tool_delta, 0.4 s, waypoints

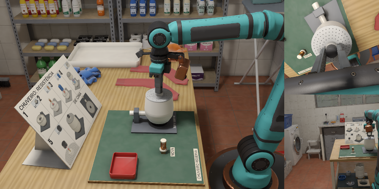R 48 615 1039, 0 100 0, 30 0 96, 27. Camera 805, -2 53 85, 100 3 0

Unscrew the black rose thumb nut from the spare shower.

R500500500500500500515
